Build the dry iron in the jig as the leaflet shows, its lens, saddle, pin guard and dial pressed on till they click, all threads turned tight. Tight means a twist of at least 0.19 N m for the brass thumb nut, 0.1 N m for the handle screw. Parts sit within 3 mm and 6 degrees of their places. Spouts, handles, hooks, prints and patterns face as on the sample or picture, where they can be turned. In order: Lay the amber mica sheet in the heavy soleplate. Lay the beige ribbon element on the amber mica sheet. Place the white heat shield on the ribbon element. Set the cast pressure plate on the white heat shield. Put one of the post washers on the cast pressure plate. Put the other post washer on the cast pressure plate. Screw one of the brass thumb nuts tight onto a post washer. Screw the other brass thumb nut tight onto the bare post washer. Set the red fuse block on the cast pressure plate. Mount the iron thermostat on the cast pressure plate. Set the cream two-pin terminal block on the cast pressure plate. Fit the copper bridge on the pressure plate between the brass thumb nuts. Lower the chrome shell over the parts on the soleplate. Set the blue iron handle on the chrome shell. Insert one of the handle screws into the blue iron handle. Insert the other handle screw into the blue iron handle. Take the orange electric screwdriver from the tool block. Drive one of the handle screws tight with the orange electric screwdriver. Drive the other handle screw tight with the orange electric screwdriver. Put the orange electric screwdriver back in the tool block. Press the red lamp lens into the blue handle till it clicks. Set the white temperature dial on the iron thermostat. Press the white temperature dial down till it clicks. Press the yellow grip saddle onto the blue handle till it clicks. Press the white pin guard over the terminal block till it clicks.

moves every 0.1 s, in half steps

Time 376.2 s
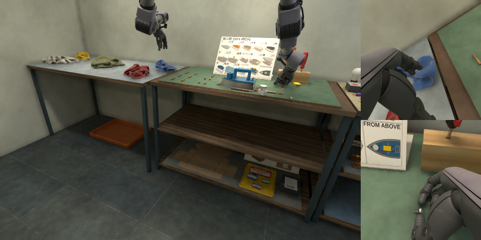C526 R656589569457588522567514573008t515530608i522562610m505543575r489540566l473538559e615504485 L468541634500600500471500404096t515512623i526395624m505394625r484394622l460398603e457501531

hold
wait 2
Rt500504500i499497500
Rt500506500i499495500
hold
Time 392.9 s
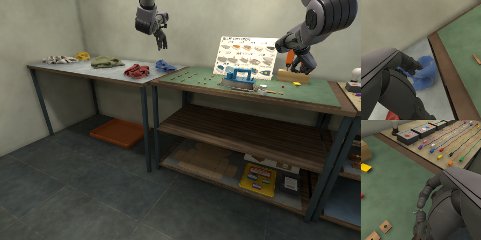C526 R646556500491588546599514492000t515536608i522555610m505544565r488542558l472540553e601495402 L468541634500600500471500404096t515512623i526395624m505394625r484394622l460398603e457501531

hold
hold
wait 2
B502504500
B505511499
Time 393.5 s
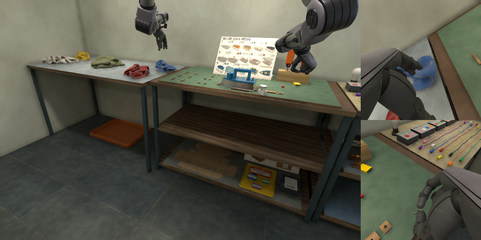C526 R646556500491588546599514492000t515536608i522555610m505544565r488542558l472540553e601495403 L468542634500600500471500404096t515512623i526395624m505394625r484394622l460398603e457501531

B510519498
B514528498
B518535497
R497502503 B521542496
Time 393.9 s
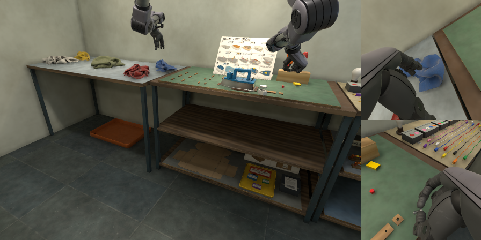C526 R637556507491588546599514491000t515536608i522555610m505544565r488542558l472540553e592495410 L460541643500600500471500404096t515512623i526395624m505394625r484394622l460398603e449501540

B524547496
R499500502 B527553496
B529558495
B531562494
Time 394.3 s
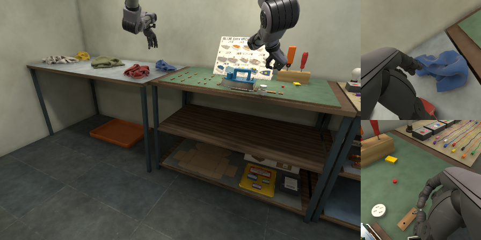C526 R620556523492588547598514490000t515536608i522555610m505544565r488542558l472540553e573495426 L445541660500600500469500405096t515512623i526395624m505394625r484394622l460398603e432501558

B531562495
B532563495
Rt501502500i500495497r500500499l500500499 B533564494
B533564494
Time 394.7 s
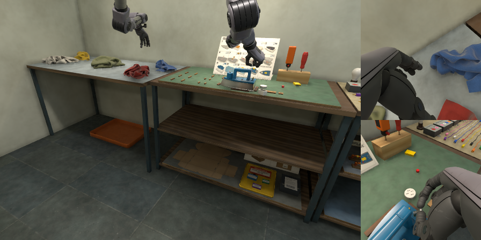C526 R599556542493588547598514488000t515536608i522555610m505544565r488542558l472540552e551495447 L427542682500600500468500405096t515512623i526395624m505394625r484394622l460398603e412501580

B531561495
B530560495
B528556495
B526551496
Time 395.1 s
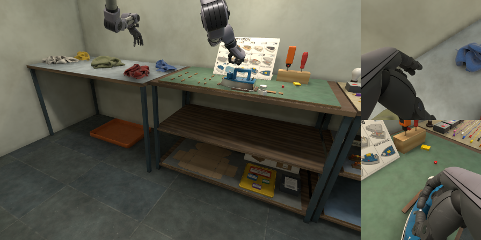C526 R582556558494588547598514487000t516535608i522555609m505544565r488542557l472540552e530495465 L411541701500600500467500406096t515512623i526395624m505394625r484394622l460398603e393501601

B522544496
B519538497
B515530497
B512523498
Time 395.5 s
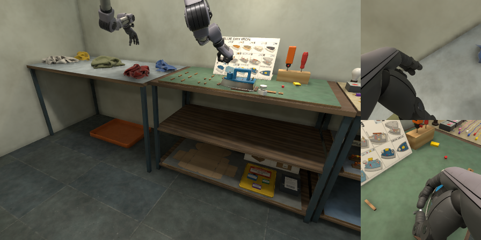C526 R569556572494588547598514486000t516535608i522555609m505544565r488542557l472540552e517495478 L399541716500600500466500406096t515512623i526395624m505394625r484394622l460398603e381501615

B507515499
B503507500
hold
hold
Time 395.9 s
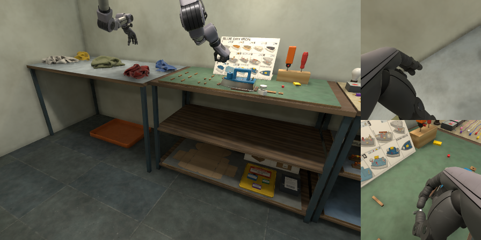C526 R565556576494588547598514486000t516535608i522555609m505544565r488542557l472540552e514495481 L395541721500600500465500406096t515512623i526395624m505394625r484394622l460398603e378501618

hold
hold
hold
hold
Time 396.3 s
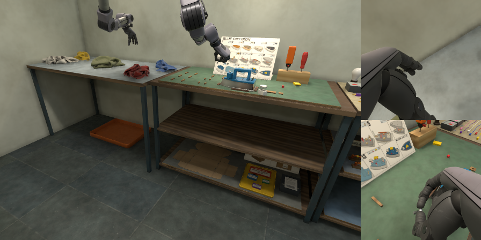C526 R565556576494588547598514486000t516535608i522555609m505544565r488542557l472540552e514495481 L396541721500600500465500406096t515512623i526395624m505394625r484394622l460398603e378501618

R514502494490502499500
R528504489477504500500
R544506486461508499500
R553510484449512497500
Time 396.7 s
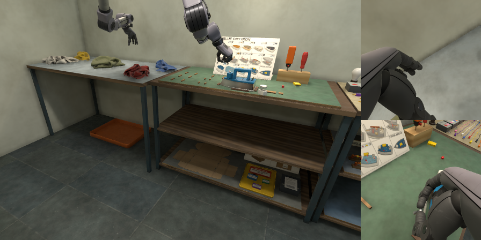C526 R569557574495593537598512482000t516535608i522555609m505544565r488542557l472540552e518498486 L396541721500600500465500406096t515512623i526395624m505394625r484394622l460398603e378501618

R555512483438514497500
R555514483432514497500
R555514483430514496500
R553514484430516496500
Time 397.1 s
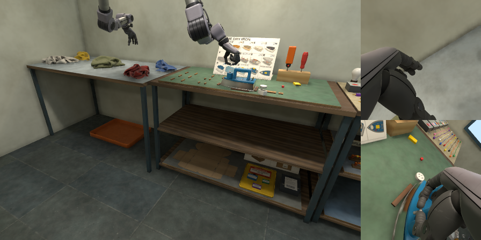C526 R580560568498600494595500470000t516535608i522555609m505544565r488542557l472540552e522508507 L396541721500600500465500406096t515512623i526395624m505394625r484394622l460398603e378501618

R551514484432516497500
R552514486434514497500
R548514485442512498500
R544514484451510498500
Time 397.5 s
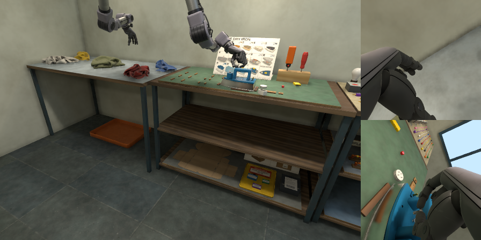C526 R593562562496584446591481464000t516535608i522555609m505544565r488542557l472540552e526511530 L396541721500600500465500406096t515512623i526395624m505394625r484394622l460398603e378501618

R538514484459508496500
R533512487470504497500
R523508492480502498500
R514504494490502499500i500497498
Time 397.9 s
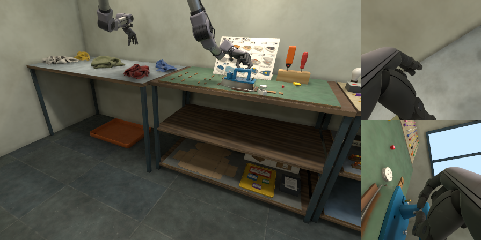C526 R599564559494569428589472465000t516535608i522555609m505544565r488542557l472540552e531510543 L396541721500600500465500406096t515512623i526395624m505394625r484394622l460398603e378501618

R507502496496502499500t500502499i500498498m500500501r500500501l500500501
R505500497498500499500m500500502r500499502l500499502
Rm500500503r500499503
Rl500499502
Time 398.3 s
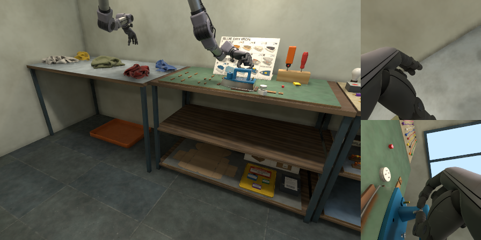C526 R600564558493567426589471465000t515535608i522555609m505544566r488541559l473539553e531509545 L396541721500600500465500406096t515512623i526395624m505394625r484394622l460398603e378501618

hold
hold
R495516494499498502500
R492532491500494506500
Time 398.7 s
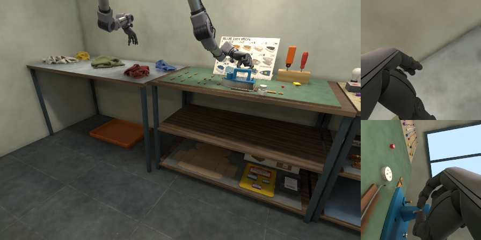C526 R600566557494567426590472466000t515535608i522555609m505544568r488541560l473538555e531509544 L396541721500600500465500406096t515512623i526395624m505394625r484394622l460398603e378501618

R491538489500494508500
R495534490500494506500
R497524495
R499514498
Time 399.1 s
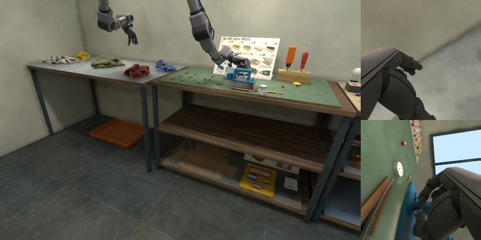C526 R599572556493567426592475470000t515535608i522555609m505544568r488541560l473538555e530510545 L396541721500600500465500406096t515512623i526395624m505394625r484394622l460398603e378501618

R500506500
hold
R500502500
hold
hold
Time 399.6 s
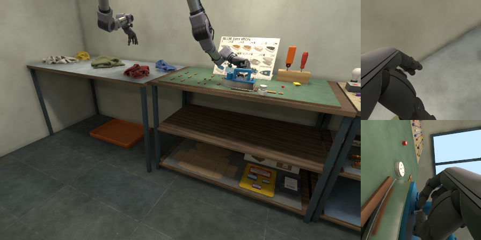C526 R599573556494567426592475470000t515535608i522555609m505544568r488541560l473538555e530510545 L396541721500600500465500406096t515512623i526395624m505394625r484394622l460398603e378501618

hold
R499500504
R498502506
R496502505
R498502501
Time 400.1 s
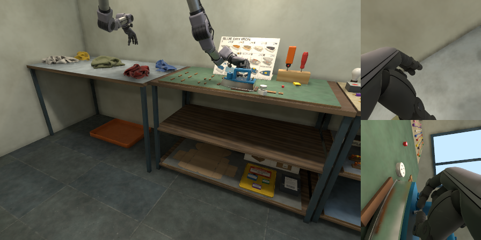C526 R598573557494567426592475469000t515535608i522555609m505544568r488541560l473538555e529510546 L396541721500600500465500406096t515512623i526395624m505394625r484394622l460398603e378501618

R499502498
R501502496
R501502496
R501502496
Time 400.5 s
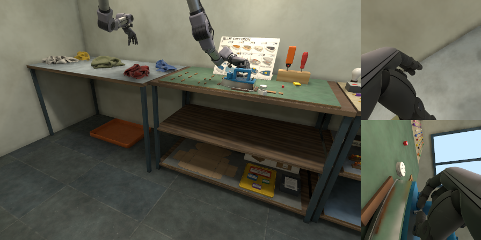C526 R599574556494567426592475469000t515535608i522555609m505544568r488541560l473538555e529510546 L396541721500600500465500406096t515512623i526395624m505394625r484394622l460398603e378501618

R501502498
R500504500
R499504502
R499504502
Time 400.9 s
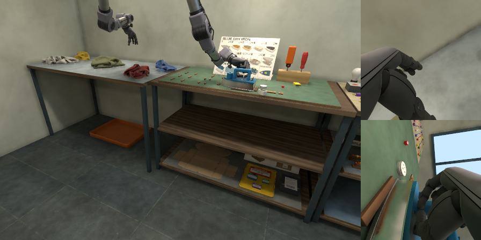C526 R599574556494567426592475469000t516537608i521553608m505544568r488541560l473538555e529510546 L396541721500600500465500406096t515512623i526395624m505394625r484394622l460398603e378501618

Ri500499501m500499501
Rt500500501i500501502m500499507r500499506l500499505
Rt500504501i500498502
Ri500497501
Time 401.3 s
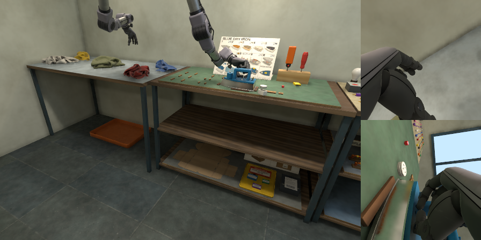C526 R599575556494567426592475469000t516538608i521553609m505543573r489540564l473537558e529510546 L396541721500600500465500406096t515512623i526395624m505394625r484394622l460398603e378501618

Rt500505500
Rt500501499i500499499
Rt501504498i500496497m500500498r500500499l500500499
Rt501503499i500496498m500500497r500500497l500500498
R500502500m500500497l500500497
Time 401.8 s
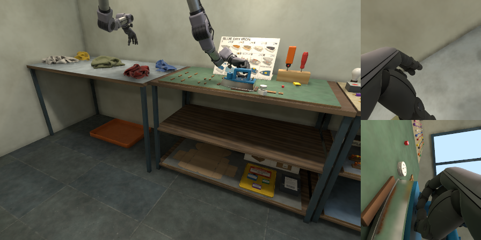C526 R599575556494567426592475469000t515541608i521550609m505543573r489540565l473537559e529510546 L396541721500600500465500406096t515512623i526395624m505394625r484394622l460398603e378501618

Ri500497499m500500497r500500497
Rm500500497r500501498l500501498
Rr500501498
R500500500m500500498l500501499
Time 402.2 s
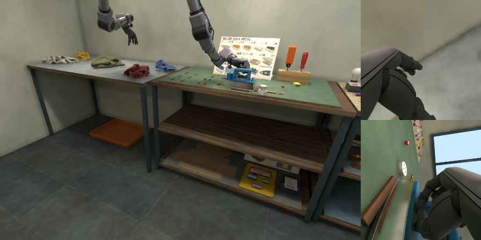C526 R599575556494567426592475469000t515541609i521550610m505543569r488541561l473538556e529510547 L396541721500600500465500406096t515512623i526395624m505394625r484394622l460398603e378501618

hold
Rt500502498l500500499
Ri500498498
Rt500501499i500499499m500500501
Rt500497500i500505500m500500503r500499502l500500502
Rt500492500i501510500m500500505r500499504l500499504
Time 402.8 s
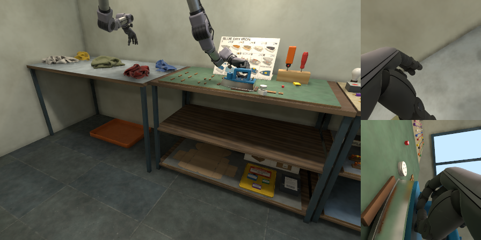C526 R599575556494567426592475469000t515540608i521551609m505543569r489541561l473538555e529510547 L396541721500600500465500406096t515512623i526395624m505394625r484394622l460398603e378501618

Rt500491501i501511500m500500505r500499505l500499504
Rt501493500
Ri500503500
Rt500499500l500500501
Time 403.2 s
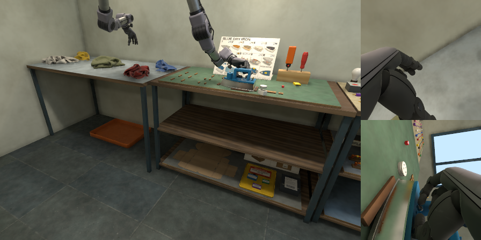C526 R599575556494567426592475469007t515531608i522562609m505543574r489540566l473537559e529510547 L396541721500600500465500406096t515512623i526395624m505394625r484394622l460398603e378501618

hold
R499498502
R501494504
R505488510
R509484517
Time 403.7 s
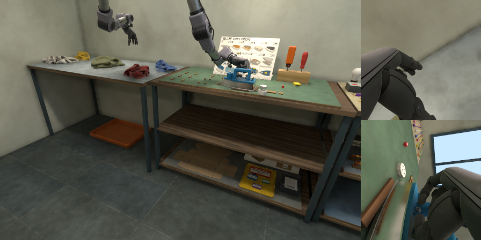C526 R599573557494567426592475470007t515531609i522562609m505543574r489540566l473537560e530509547 L396541721500600500465500406096t515512623i526395624m505394625r484394622l460398603e378501618

R511468520
R509446519
R505430512499500502500
R505422506
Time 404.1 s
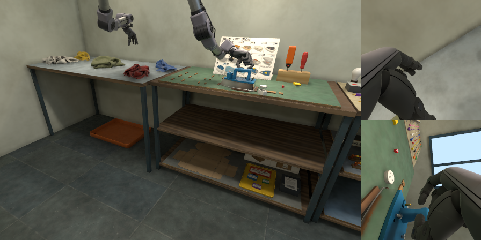C526 R601563561493567426592476470007t515531609i522562609m505543574r489540566l473537560e531509545 L396541721500600500465500406096t515512623i526395624m505394625r484394622l460398603e378501618

R502430501
R500442500500502500500
R500458500
R500474500
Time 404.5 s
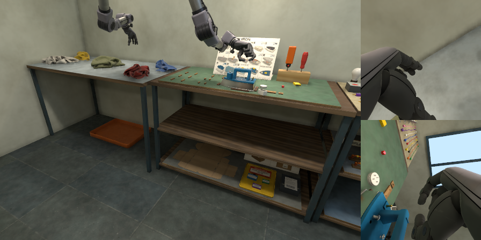C526 R601550561493568427592476469007t515531609i522562609m505543574r489540566l473537560e533509540 L396541721500600500465500406096t515512623i526395624m505394625r484394622l460398603e378501618

R500486500
R500494500
hold
hold
hold
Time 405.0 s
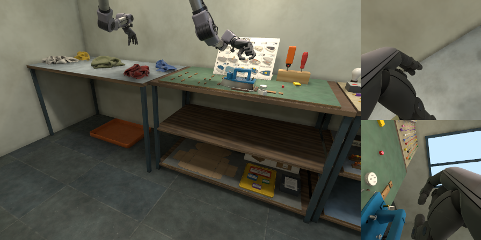C526 R601549561493567426592476469007t515531609i522562609m505543574r489540566l473537560e534509540 L396541721500600500465500406096t515512623i526395624m505394625r484394622l460398603e378501618

R502504501497496512500
R502510499495492524500
R504514499493490540500
R504518499489486553500
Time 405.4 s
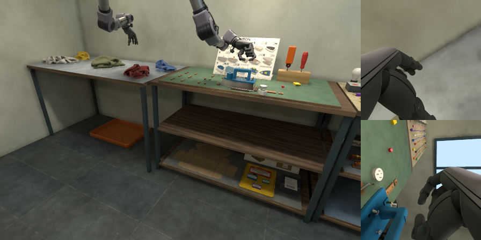C526 R601551560486563424596490474007t515531609i522562609m505543574r489540566l473537560e535508540 L396541721500600500465500406096t515512623i526395624m505394625r484394622l460398603e378501618

R506520502487482565500
R504522499489478568500
R502522499492476571500
R502520499494476569500
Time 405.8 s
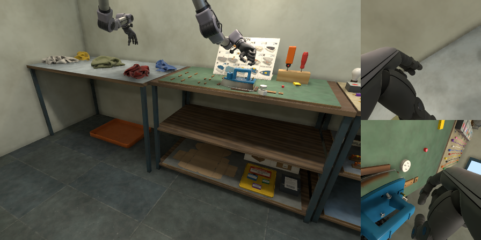C526 R601555560471545416592536487007t515531609i522562609m505543574r489540566l473537560e540505545 L396541721500600500465500406096t515512623i526395624m505394625r484394622l460398603e378501618

R502518501497474568500
R502518499501472569500
R501518498506470566500
R499518498508468567500
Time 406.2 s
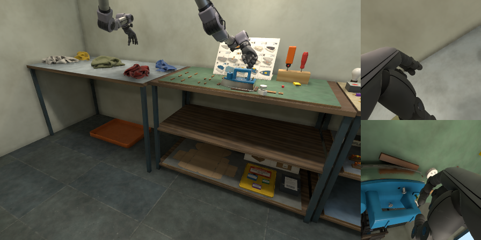C526 R602558559470530410565576503007t515531609i522562609m505543574r489540566l473537560e545501550 L396541721500600500465500406096t515512623i526395624m505394625r484394622l460398603e378501618

R499516498511466568500
R500514500514466565500
R501514498519464562500
R499514498524464561500
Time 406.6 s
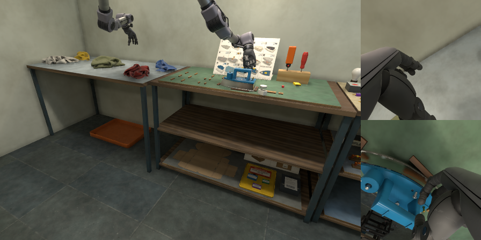C526 R602561559480527406520595523007t515531609i522562609m505543574r489540566l473537560e549498553 L396541721500600500465500406096t515512623i526395624m505394625r484394622l460398603e378501618

R497512497529464558500
R499512498529464557500
R499512496534462554500
R499512496539462551500
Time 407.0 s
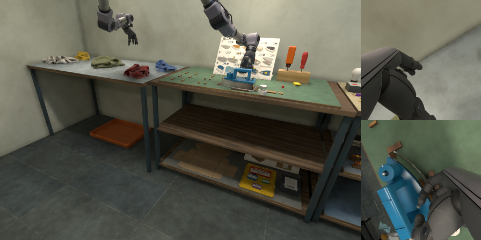C526 R602564559491542410471586543007t515531609i522562609m505543574r489540566l473537560e553495552 L396541721500600500465500406096t515512623i526395624m505394625r484394622l460398603e378501618

R500510492543462546500
R501512490546460543500
R501512490549462539500
R500514492548464535500
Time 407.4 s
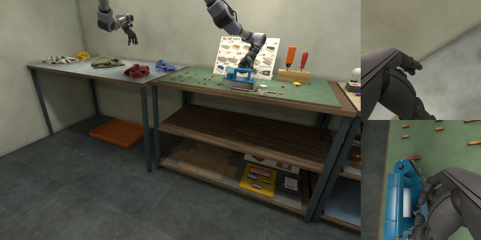C526 R602568558498568426435555552007t515531609i522562609m505543574r489540566l473537560e557493545 L396541721500600500465500406096t515512623i526395624m505394625r484394622l460398603e378501618

R502512492546468528500
R503512490544474521500
R500512492535480515500
R500510492528484512500
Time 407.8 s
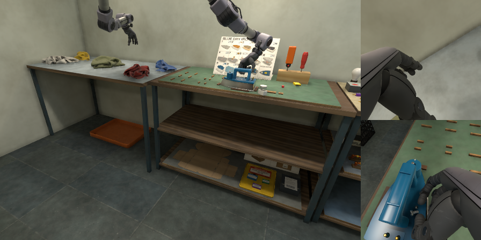C526 R602571557498585448419529550007t515531609i522562609m505543574r489540566l473537560e561490539 L396541721500600500465500406096t515512623i526395624m505394625r484394622l460398603e378501618

R501508498519488508500
R502504499511494505500
hold
hold
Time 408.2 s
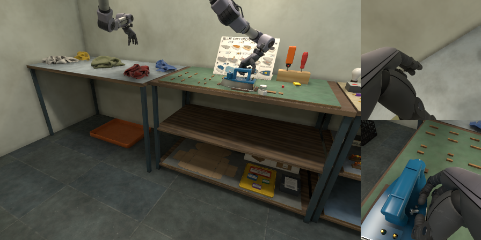C526 R602572557497591459414518547007t515531609i522562609m505543574r489540566l473537560e562489539 L396541721500600500465500406096t515512623i526395624m505394625r484394622l460398603e378501618

R500500500500500500500
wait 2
R496506493
R494510486500502500500
R494512484
